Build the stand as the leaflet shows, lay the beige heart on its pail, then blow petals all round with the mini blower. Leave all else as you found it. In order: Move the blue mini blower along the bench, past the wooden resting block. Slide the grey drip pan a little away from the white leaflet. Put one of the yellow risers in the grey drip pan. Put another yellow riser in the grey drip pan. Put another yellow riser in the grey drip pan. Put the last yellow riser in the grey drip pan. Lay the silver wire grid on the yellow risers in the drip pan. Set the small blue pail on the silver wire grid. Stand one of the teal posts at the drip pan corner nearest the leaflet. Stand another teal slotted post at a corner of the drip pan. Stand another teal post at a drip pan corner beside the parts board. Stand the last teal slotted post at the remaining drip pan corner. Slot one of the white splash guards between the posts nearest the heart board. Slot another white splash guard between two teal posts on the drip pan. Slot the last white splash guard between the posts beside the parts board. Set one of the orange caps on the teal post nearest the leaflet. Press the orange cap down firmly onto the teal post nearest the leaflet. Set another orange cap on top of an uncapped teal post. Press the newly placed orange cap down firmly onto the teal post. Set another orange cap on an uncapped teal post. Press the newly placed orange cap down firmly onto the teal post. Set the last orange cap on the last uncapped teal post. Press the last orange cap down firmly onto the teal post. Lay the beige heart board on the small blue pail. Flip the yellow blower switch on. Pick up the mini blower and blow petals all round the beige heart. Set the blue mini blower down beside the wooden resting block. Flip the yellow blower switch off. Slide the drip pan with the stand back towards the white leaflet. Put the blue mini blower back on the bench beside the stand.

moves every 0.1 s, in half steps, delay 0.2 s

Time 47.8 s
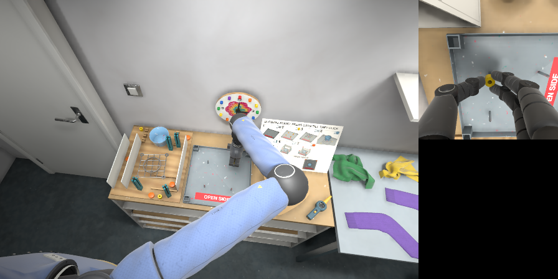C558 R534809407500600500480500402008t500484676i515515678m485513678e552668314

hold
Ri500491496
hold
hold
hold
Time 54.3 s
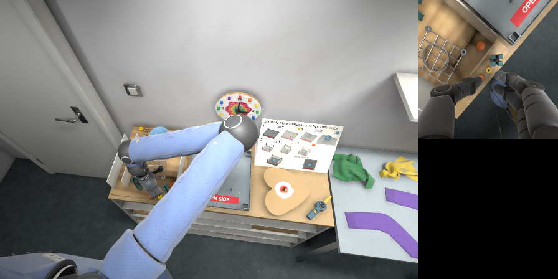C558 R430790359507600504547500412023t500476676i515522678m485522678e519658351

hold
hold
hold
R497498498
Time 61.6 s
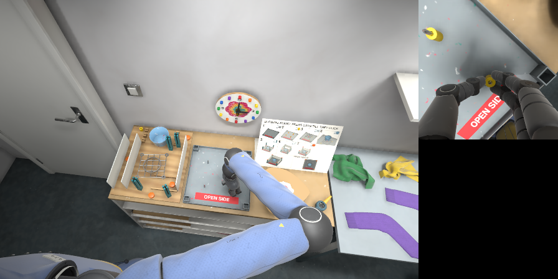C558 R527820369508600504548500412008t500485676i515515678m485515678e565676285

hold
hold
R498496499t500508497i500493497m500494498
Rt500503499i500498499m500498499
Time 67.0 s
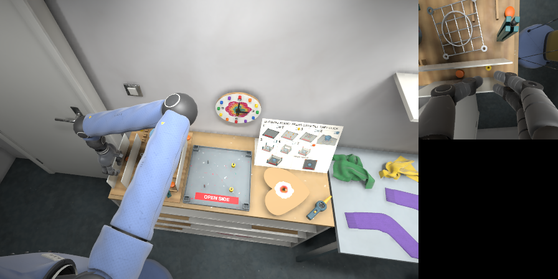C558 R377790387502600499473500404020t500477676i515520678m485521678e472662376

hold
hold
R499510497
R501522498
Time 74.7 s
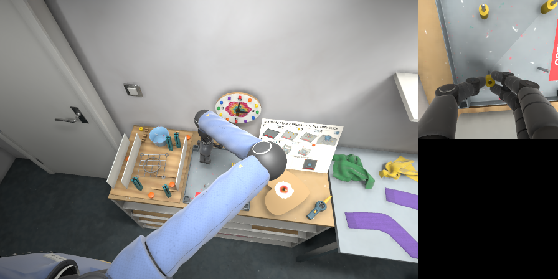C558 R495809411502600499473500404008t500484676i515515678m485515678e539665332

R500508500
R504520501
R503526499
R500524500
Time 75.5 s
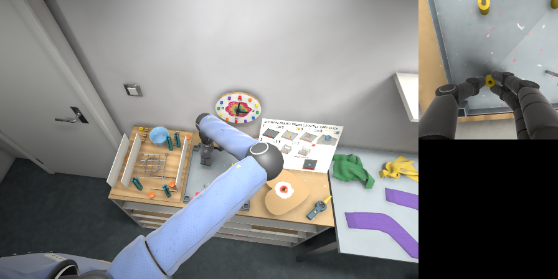C558 R496817411502600499473500404008t500484676i515515678m485515678e538670333

hold
R498500499
hold
hold
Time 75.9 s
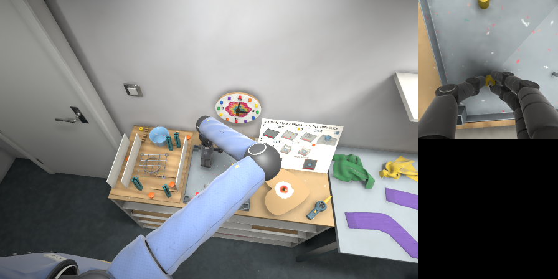C558 R496822411502600499473500404008t500484676i515515678m485515678e537673334

Rt500507497i500493497m500494498
Rt500502499i500498499m500498499
Rt500499500i500501500m500501500
Rt500498500i500502500m500502500
Rt500497500i500503500m500503500
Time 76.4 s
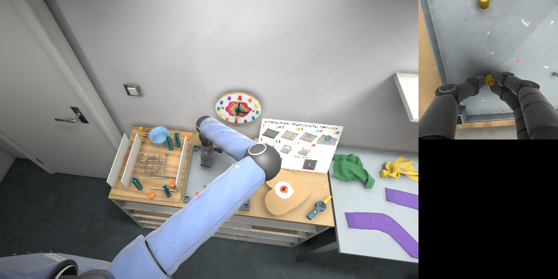C558 R496822411502600499473500404009t500484676i515515678m485515678e537673334

Rt500496500i500504500m500504500
Rt500494500i500507500m500507500
Ri500505500m500505500
hold
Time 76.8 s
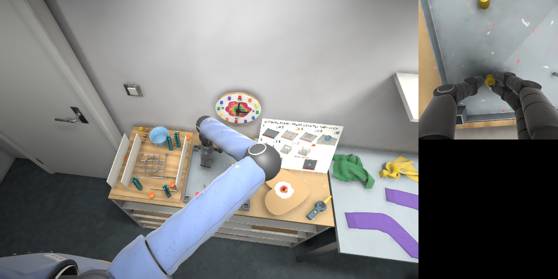C558 R496822411502600499473500404015t500480676i515518678m485519678e537673334

hold
hold
hold
R498470499
R498440499e505468493
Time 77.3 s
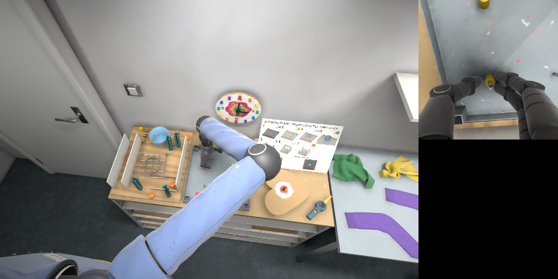C558 R496822411502600499473500404025t500476676i515523678m485523678e537673334

R498408496e511454484
R497384498e511442481
R496372499
R489374502499504502500t500495500i500505500m500505500
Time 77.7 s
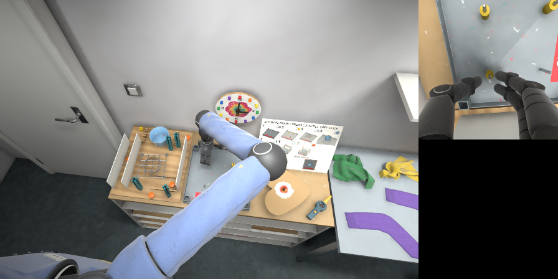C558 R496807411502600500473500404025t500476676i515523678m485523678e539666331

R469396506499508502500t500486500i500513500m500513500
R450420512501512503500t500479500i500521500m500520500
R421454518502518504500t500475500i500525500m500525500e475484529
R399478523504524505500t500474500i500527500m500527500e465498544
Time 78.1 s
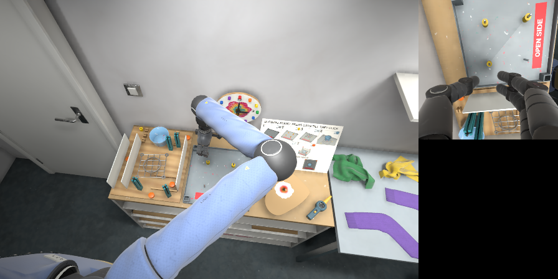C558 R492783412501600501469501405042t500466676i515531678m485532678e542654326

R381496527503530507500t500478500i500522500m500523500e463514550
R373506529504532508500t500487500i500514500e457524555
R375510530507532507500e455526554
R375510533507532507500m500502500e448526557
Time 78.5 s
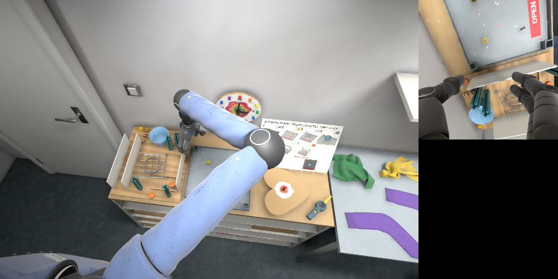C558 R469779418497600503451501413103t500436677i515562678m485562678e535652334

R378508539506530509500e442528559
R379510545506530509500e440532558
R383510550507530507500e436534558
R384510556507530507500e427532559
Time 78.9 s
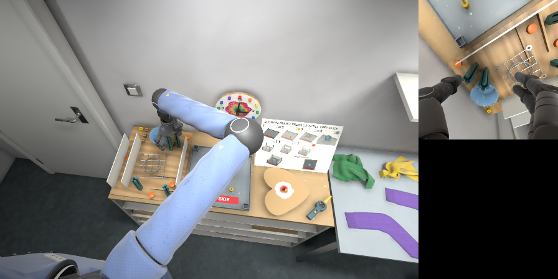C558 R445782425494599508433502426109t500433677i515565678m485566678e522657348

R388508563507530507500e425530555
R393508570507528507500e418534555
R394508572507528507500e415536553
R394508575507528507500e413534549
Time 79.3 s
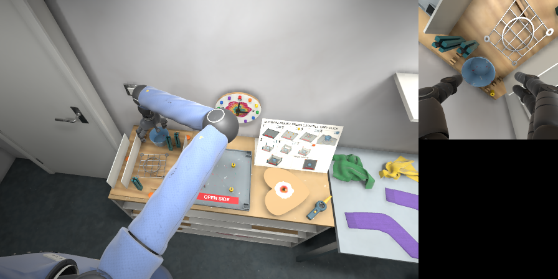C558 R417785440491599514416500445109t500433677i515565678m485566678e506663361

R394508580510528507500e401532548
R396510579508528506500
R401508575508526506500
R409506568508524506500
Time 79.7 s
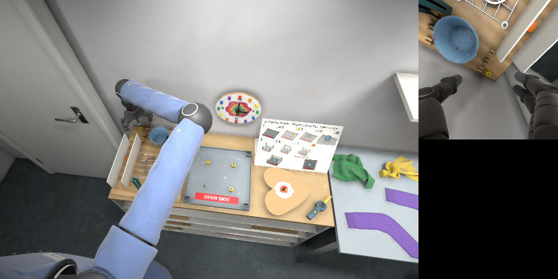C558 R394787457489597521407497465109t500433677i515565678m485566678e485669372

R438512547505518503500
R468516524504508501500
R492512509504502501500
hold
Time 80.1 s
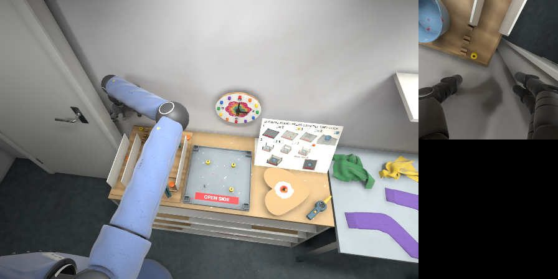C558 R377790470490596525402495480109t500433677i515565678m485566678e464676379

hold
hold
R496496499
hold
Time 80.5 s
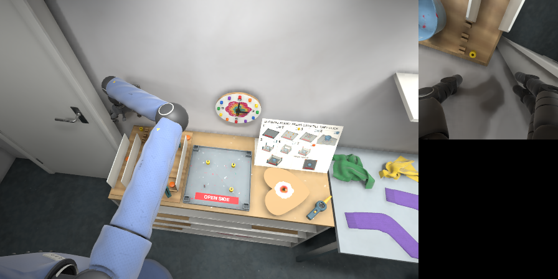C558 R377792470489596526402495480109t500433677i515565678m485566678e463677379

hold
hold
hold
hold
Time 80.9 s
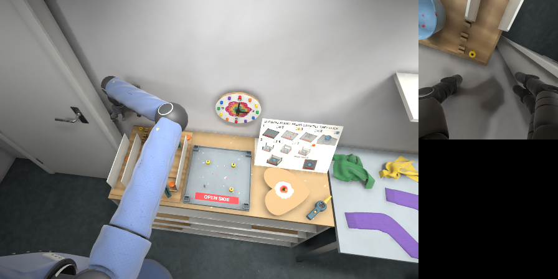C558 R376791471489596526402495480109t500433677i515565678m485566678e463677379

R498498499
hold
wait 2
R499518497
R501538496
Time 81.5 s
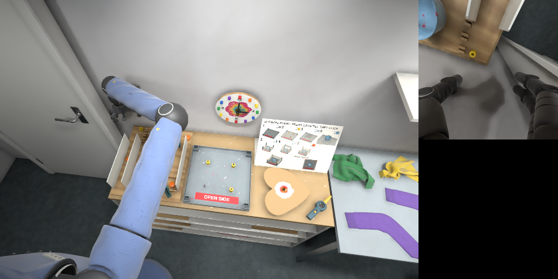C558 R376792471489596526402495480109t500433677i515565678m485566678e463677379

R501548496e487528501
R499548497
R497540498
R499536494
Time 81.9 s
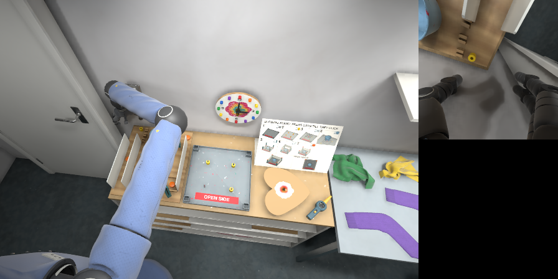C558 R377800471489596526402495480109t500433677i515565678m485566678e462681379

R499526497
R498526499
R497528498
R497528498
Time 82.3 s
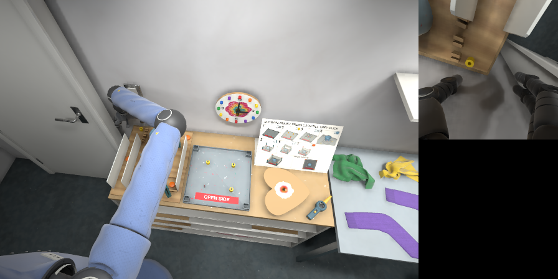C558 R377808470489596526402495480109t500433677i515565678m485566678e461686379

R498528499
R498528499
R498530496
R498526496
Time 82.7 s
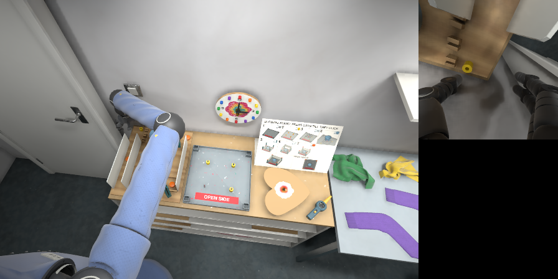C558 R377814471490596526402495480109t500433677i515565678m485566678e459691379

R496516492
R492504487
R493498483
R494498481
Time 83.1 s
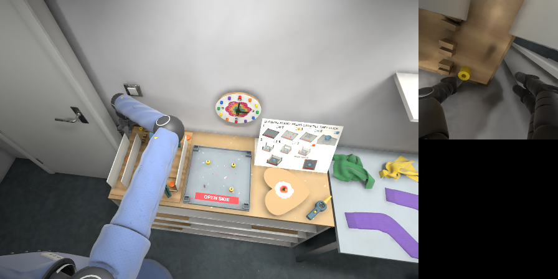C558 R376820470489596526402495480109t500433677i515565678m485566678e458695378

R493498483e496500502
R490498483
R486496485
R484496489
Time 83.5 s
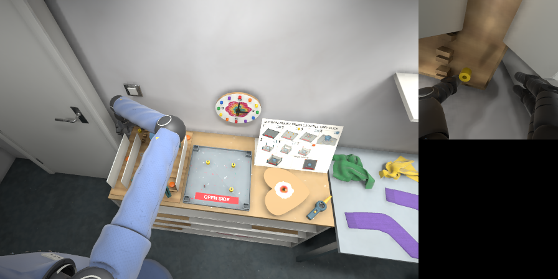C558 R375820466490596526402495480109t500433677i515565678m485566678e460694378

R482496490
R482496490
R486492493
R491486496
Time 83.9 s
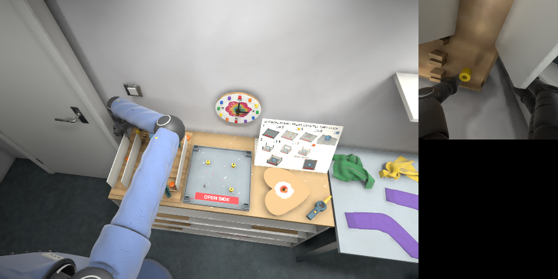C558 R372820464489596526402495480109t500433677i515565678m485566678e459694378

R496472499
R500458500
R500452500
R498456499
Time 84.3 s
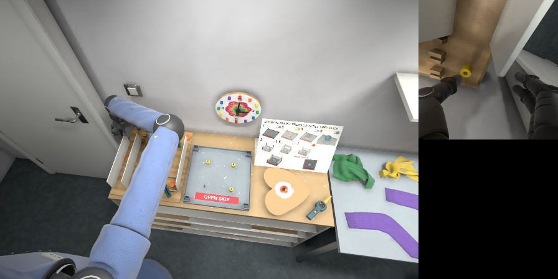C558 R370817463489596526402495480109t500433677i515565678m485566678e459693379

R497472498
hold
hold
hold
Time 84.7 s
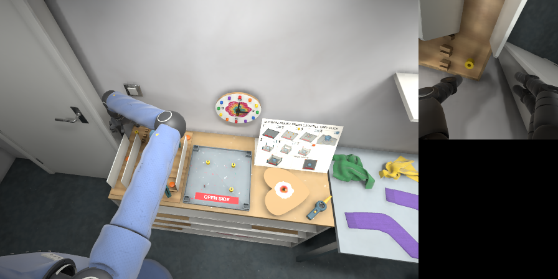C558 R371809463489596526402495480109t500433677i515565678m485566678e460688379

hold
R501480498e495488504
R507460497497502498500t500505500i500496500m500496500
R522438496489504495500t500513500i500489500m500489500
R538428497481506492500i500489500m500489500
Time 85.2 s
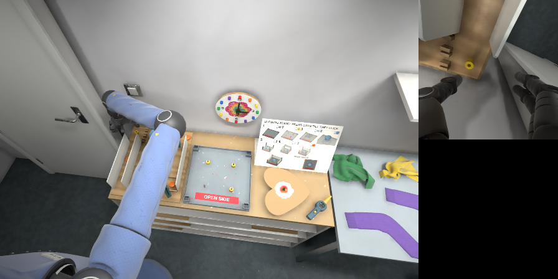C558 R371809463489596526402495480109t500433677i515565678m485566678e460687379

R548426497478506490500i500489500m500488500
R547436499478506490500t500503500i500488500m500488500
R530464499486504493500t500503500i500488500m500488500
R514494497493502495500t500505500i500488500m500488500
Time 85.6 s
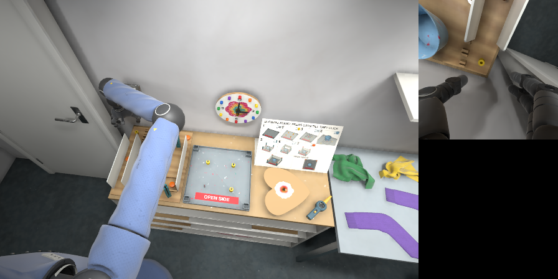C558 R379794463495599516401498484086t500445677i515554678m485554678e460677380

Rt500511500i500488500m500488500
R499500497498500499500t500512500i500488500m500488500
Rt500512500i500488500m500488500
Rt500512500i500487500m500487500
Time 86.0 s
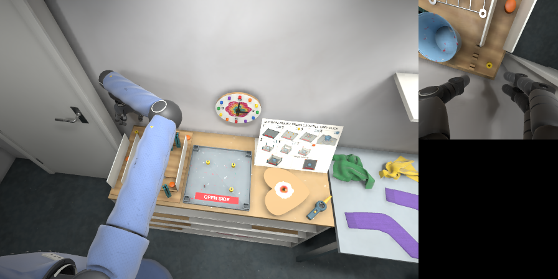C558 R384790463498600509401500486069t500449677i515541678m485541678e458675380

Rt500512500i500494500m500494500
Rt500512500i500494500m500494500
Rt500502499i500497499m500497499
Rt500504498i500493498m500493498
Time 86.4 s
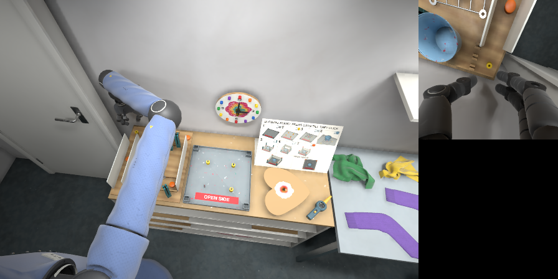C558 R384790463499600509401500486035t500467677i515525678m485525678e457675380

R498502499t500502500i500499500m500499500
R498520499t500507499i500497499m500497499
R498540499t500509498i500495499m500495499e483526503
R497552501t500501501i500502501m500502501e478530504
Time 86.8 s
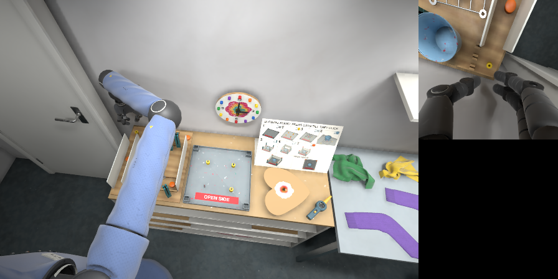C558 R384791463499600509401500486024t500474676i515520677m485521677e457675380

R497554501
R497556498i500504501m500504501
R499554497
R498554496
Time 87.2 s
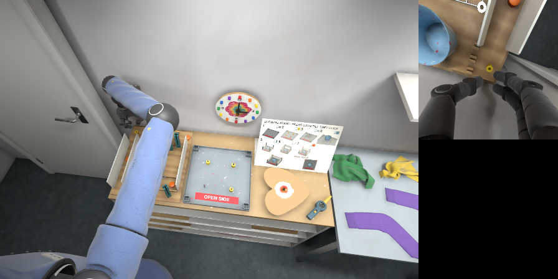C558 R383802463499600508401500486021t500477676i515521678m485521678e454681381

R498556496t500505500i500496500m500496500
R498550499i500495500m500495500
R498542499t500505500i500495500m500495500
R498520499t500505500i500495500m500495500
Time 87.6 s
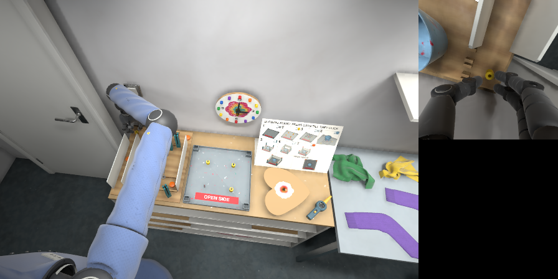C558 R384814463499600508401500486021t500477677i515522678m485522678e452689380

R498504496t500505500i500495500m500495500
Rt500501500i500498500m500495500
Rt500504498i500497499m500497499
Rt500509496i500494497m500494497
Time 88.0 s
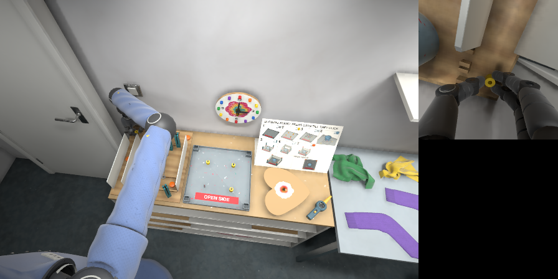C558 R384820463499600508401500486010t500483677i515516679m485516679e451693380

Rt500511495i500493496m500493496
Rt500508497i500494498m500495498
Rm500495498
hold
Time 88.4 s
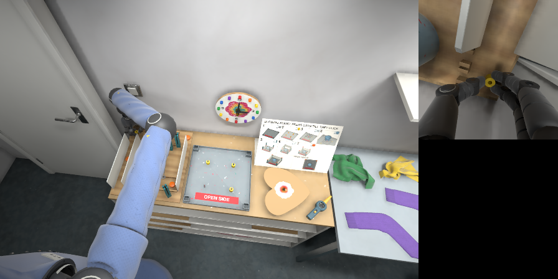C558 R384821463499600509401500486008t500484676i515515678m485515678e451693380

Rt500508497i500494498m500494498
R498494499
R498472499
R497444498i500493497
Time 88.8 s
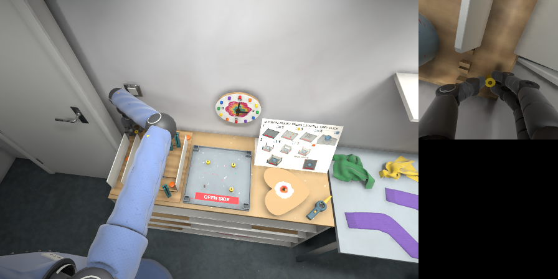C558 R384820463499600509401500486008t500484676i515515678m485515678e451693380

R498412496t500509496m500493497e508448506
R503390495e517436504
R515392486t500510496i500492497m500492497e529438501
R525408474
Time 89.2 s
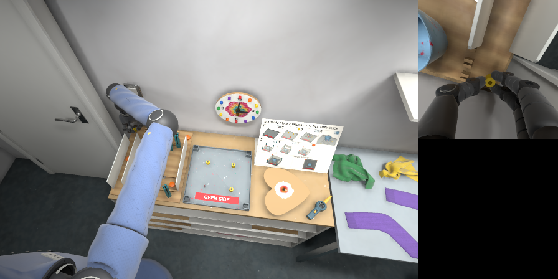C558 R383813463499600509401500486008t500484676i515515678m485515678e454686380

R547430460t500510496
R565456445e578448479
R583478429e595454468
R594490417e608476460
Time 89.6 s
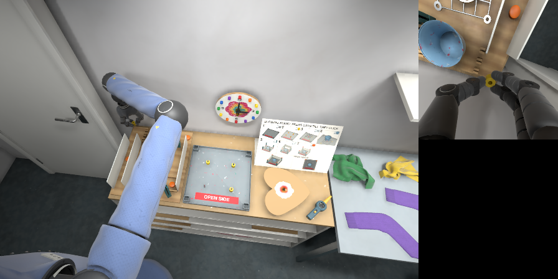C558 R390789458499600510401500486008t500485676i515515678m485515678e466673378

R598500412e614496452
R598500415e610496447
R598506412e606502442
R596498418e602500437
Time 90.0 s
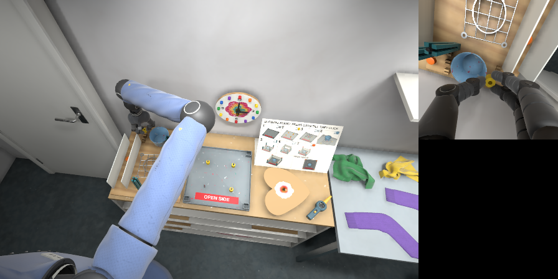C558 R409786442499599510401500486008t500485676i515515678m485515678e490665370

R598500415e602498430
R598500415e595496427
R598498415
R598500415
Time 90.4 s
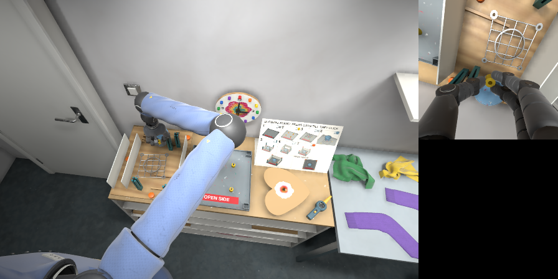C558 R432788423499600510401500486008t500485676i515515678m485515678e514664355

R596498418
R598500415e582500406
R594498417
R594498417
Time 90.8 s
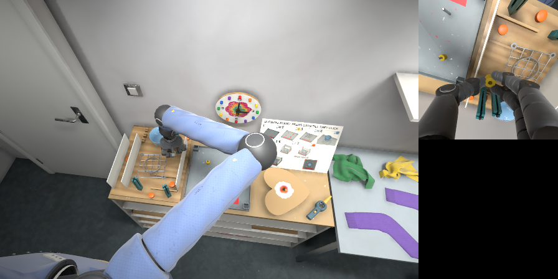C558 R454788405499600509401500486008t500485676i515515678m485515678e535664336

R594502417
R591506422
R577522432
R559540446
